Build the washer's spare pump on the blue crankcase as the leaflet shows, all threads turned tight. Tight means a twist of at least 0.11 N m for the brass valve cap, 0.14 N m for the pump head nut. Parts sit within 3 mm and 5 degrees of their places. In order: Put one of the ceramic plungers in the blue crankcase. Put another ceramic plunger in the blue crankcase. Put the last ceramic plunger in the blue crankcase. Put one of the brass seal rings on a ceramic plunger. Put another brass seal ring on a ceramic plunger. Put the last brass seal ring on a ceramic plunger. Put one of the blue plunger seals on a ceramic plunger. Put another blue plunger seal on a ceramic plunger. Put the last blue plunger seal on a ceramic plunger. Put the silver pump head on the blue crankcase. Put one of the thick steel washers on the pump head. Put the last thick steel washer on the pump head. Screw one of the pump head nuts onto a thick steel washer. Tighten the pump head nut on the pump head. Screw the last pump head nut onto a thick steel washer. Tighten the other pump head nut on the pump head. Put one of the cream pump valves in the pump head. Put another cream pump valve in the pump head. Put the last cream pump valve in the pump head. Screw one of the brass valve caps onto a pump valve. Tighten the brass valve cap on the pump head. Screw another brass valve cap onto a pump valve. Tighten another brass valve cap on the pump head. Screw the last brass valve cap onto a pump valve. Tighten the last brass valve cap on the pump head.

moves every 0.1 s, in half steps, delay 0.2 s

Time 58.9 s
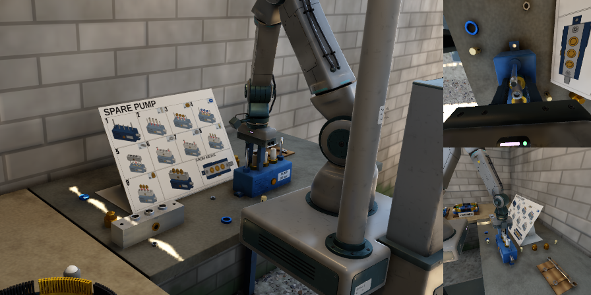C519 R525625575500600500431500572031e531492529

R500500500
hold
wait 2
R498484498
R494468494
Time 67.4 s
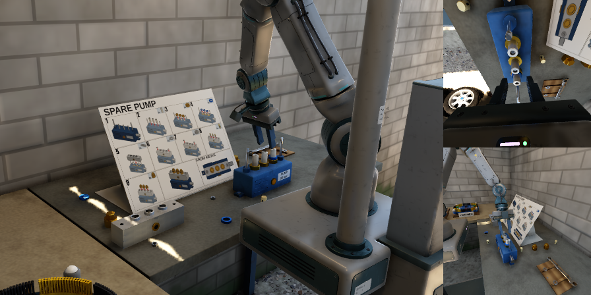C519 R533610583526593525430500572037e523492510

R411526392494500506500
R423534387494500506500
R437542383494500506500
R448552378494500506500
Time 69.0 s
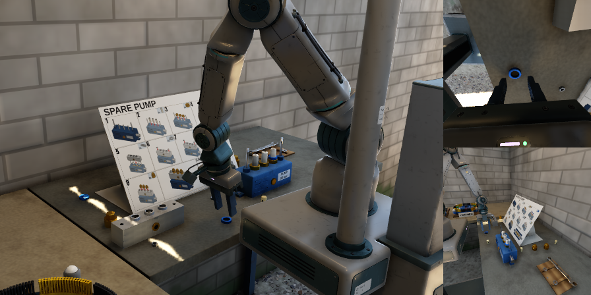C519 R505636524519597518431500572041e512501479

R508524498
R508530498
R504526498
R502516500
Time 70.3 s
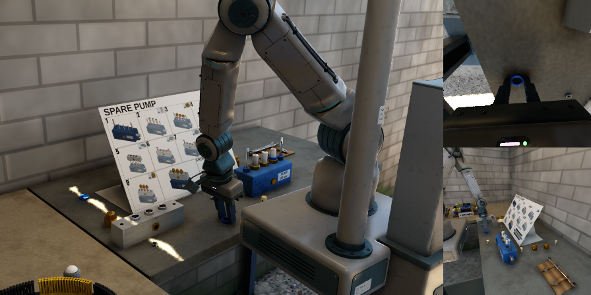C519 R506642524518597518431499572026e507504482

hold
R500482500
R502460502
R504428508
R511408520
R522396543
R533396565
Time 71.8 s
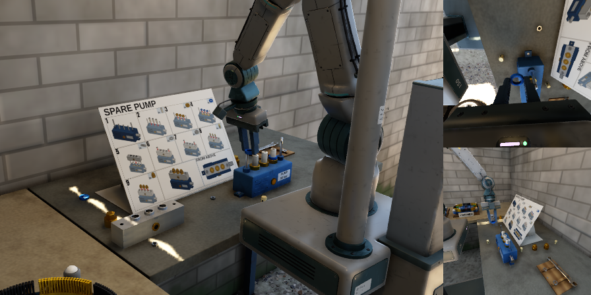C519 R522604557518597517431500572026e540483495

R544504588
R531522565
R516532535
R507530516
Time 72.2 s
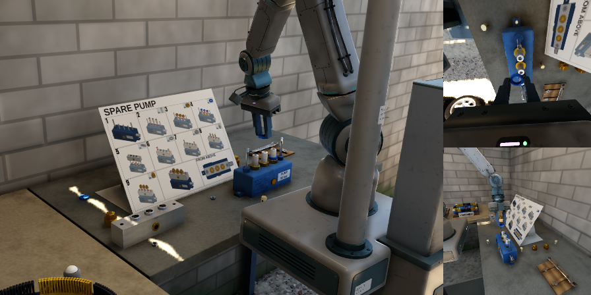C519 R532601578518597518431500572026e537485505

R502520502
hold
hold
hold
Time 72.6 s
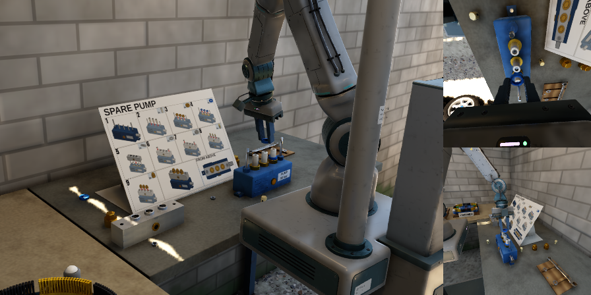C519 R534607583518597518431500572026e531488511

R498516500
R496532498
R496542498
R498538500
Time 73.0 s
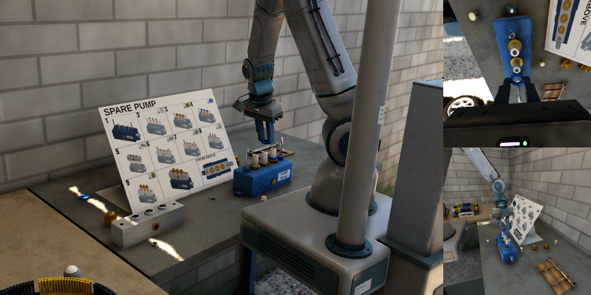C519 R534608583518597518431499572026e531488512

R500536500
R500534500
R498540498
R498546498
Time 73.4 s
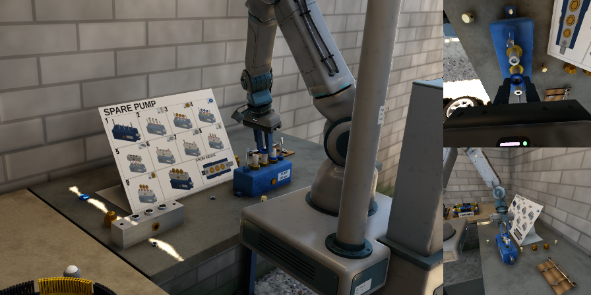C519 R534615583519597518431500572026e526491516

R498550498
R498542498
R498522498
hold
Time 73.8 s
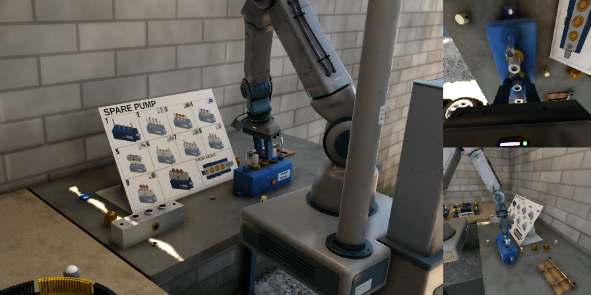C519 R534621583519596519431499572026e522494520

hold
R498506500498500500510
R498500500
R498498500
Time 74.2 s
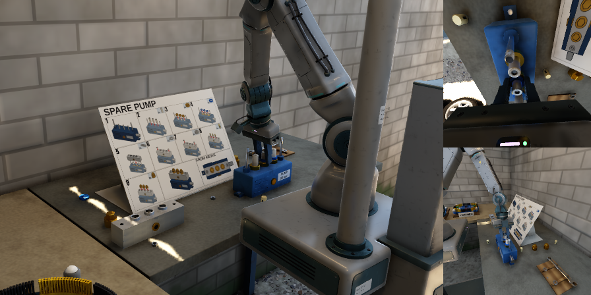C519 R534622583518596519431499572026e522495521

hold
hold
hold
hold
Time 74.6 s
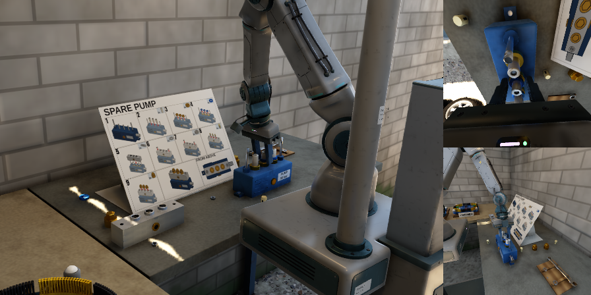C519 R533622583518597518431500572036e522495521

hold
R500498500494500504500
R500494500488500511500
R502490500485500517500
R502488498483500519500
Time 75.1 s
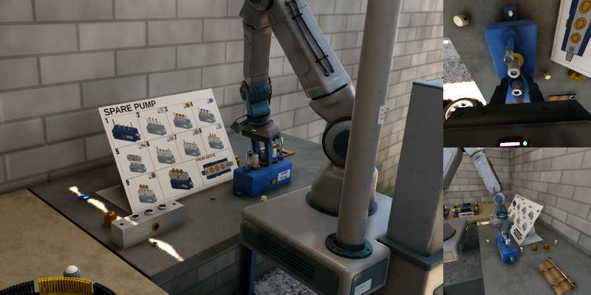C519 R533622583518597517431500572036e523494521

R498488498483500519500
R498488500485500517500
R500492500489500513500
R500494498492500508500
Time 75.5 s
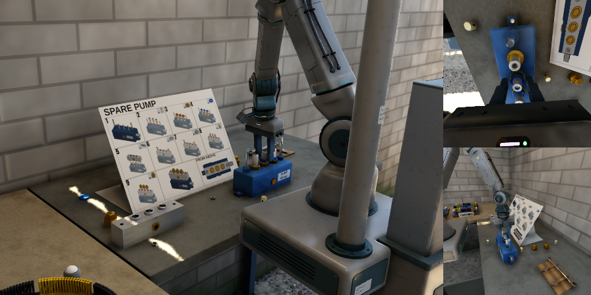C519 R533620583506600506431500572036e533491527

hold
hold
hold
R500500500500500500485
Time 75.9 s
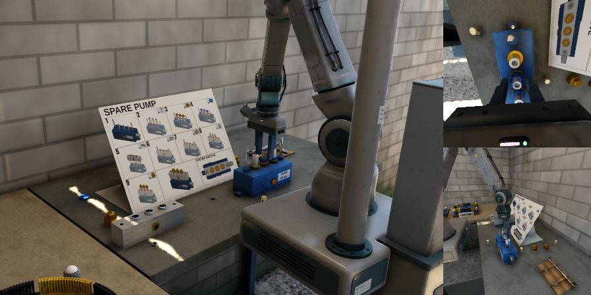C519 R533618582500600500431500572036e537490530

hold
hold
hold
R500504500
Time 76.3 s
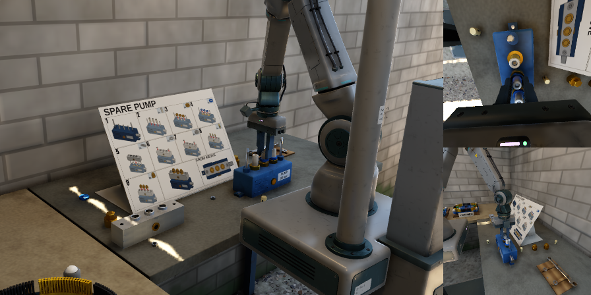C519 R533618582500600500431500572021e537490530

R500510500
R500514500
R500516500
R500518500
R500522500
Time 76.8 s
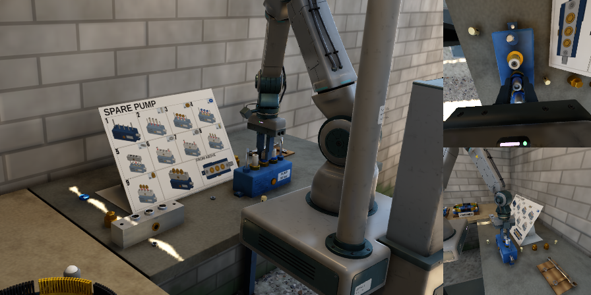C519 R533620582500600500431500572021e537490531

R500524500
R500530500
R500532500
hold
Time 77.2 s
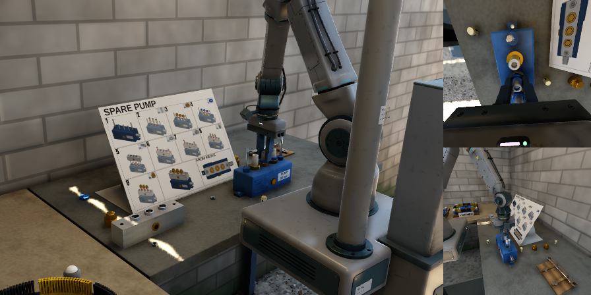C519 R533621582500600501431499572021e536491532

hold
R500514500
R500498500
R500494498
R502494498500500500509
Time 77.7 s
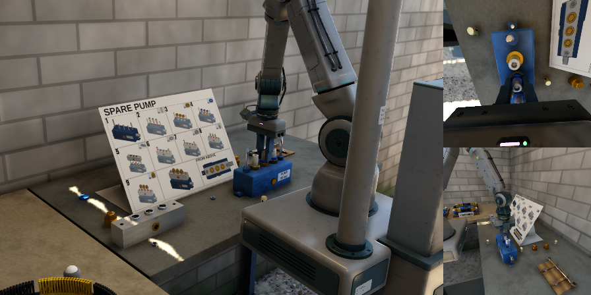C519 R533621582500600500431500572021e536491532

hold
hold
hold
hold
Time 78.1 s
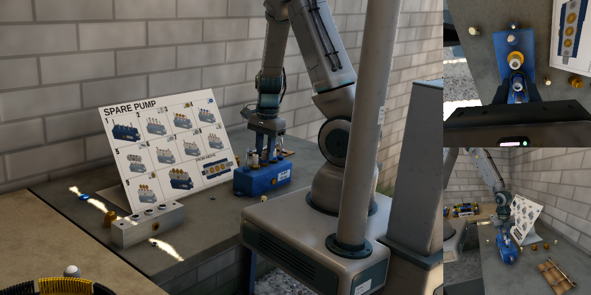C519 R533620582500600500431500572030e537491531

hold
R500482500
R498458500
R494424498
R488404493
R469404481
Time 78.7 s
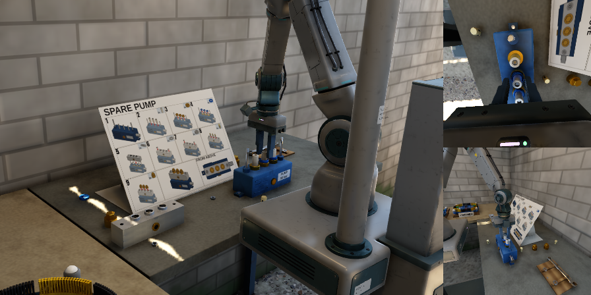C519 R533616582500600500431500572030e539489528

R444422467
R414456450500500498500
R393484437502500498500
R383508431
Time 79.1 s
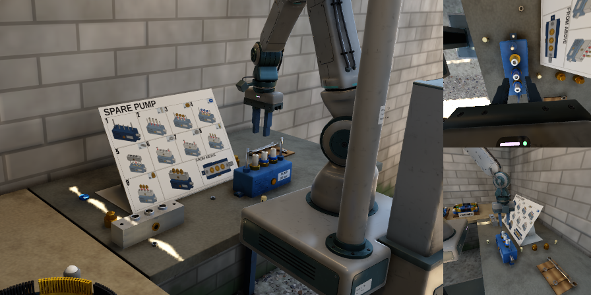C519 R527599579500600500431500572030e548483516

R381520429502500498500
R383526429
R381526429502500498500
R383524431
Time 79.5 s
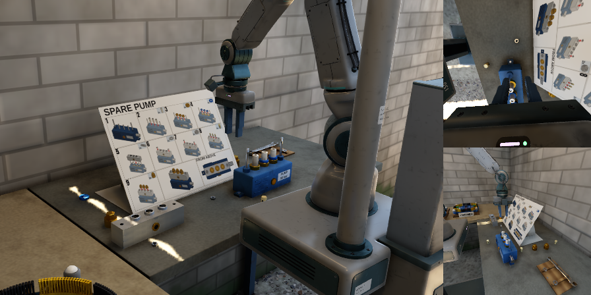C519 R506598566502600501431500572030e544483510

R383526431502500500500
R383526431504500498500
R383526429504500498511e422538462
R383524429502498498500e424542459
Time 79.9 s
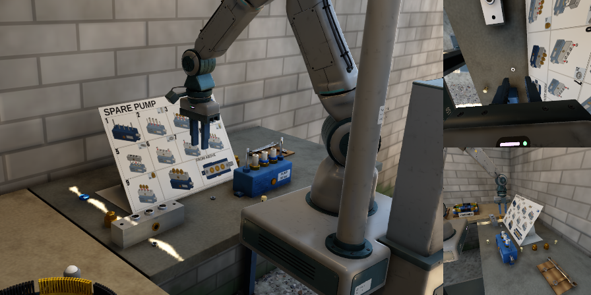C519 R482603552503600503431500572030e530487506

R385524431502498498500
R385526431502500498500
R385526431504500498500
R383526431
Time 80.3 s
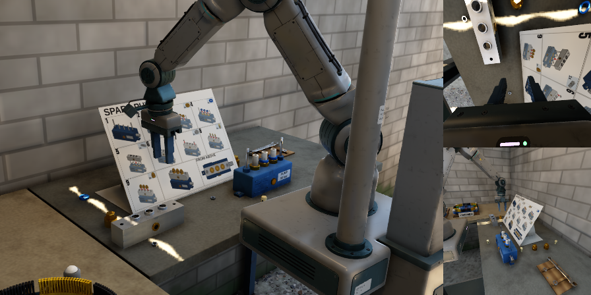C519 R459608537506600505431501572041e515496498

R383526433504500500500
R379530444502500500500
R378534458502500498500
R385538487502498498500
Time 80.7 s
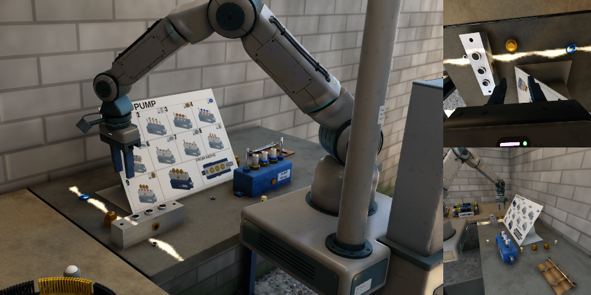C519 R436613524508599507431500572041e501509491

R397542519
R421542564502500500500
R444542597
R470540622502500500500
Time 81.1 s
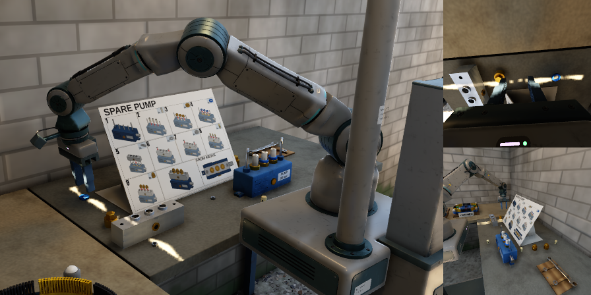C519 R413620519509599509430500572041e486529492

R488536625
R497534608
R498534584500500500500
R498534550
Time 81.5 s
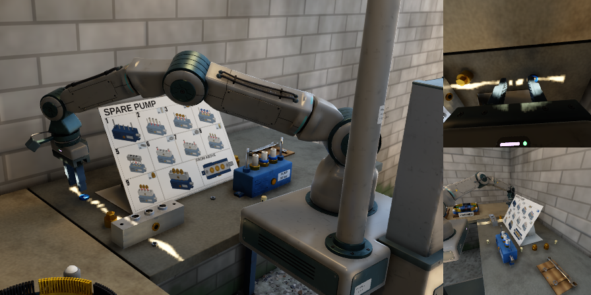C519 R405628540510599510430500572041e479547507

R499532524
R500518506
hold
hold
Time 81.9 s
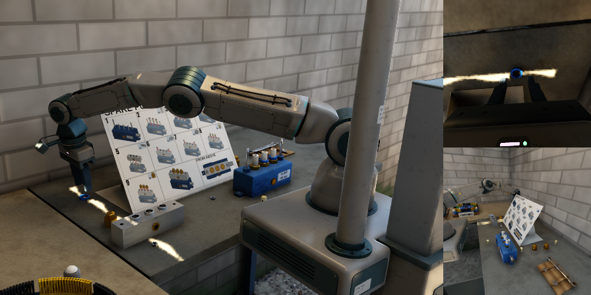C519 R405635552510599509431500572041e478556516

R502514500
R504526500
R504534498
R502526500
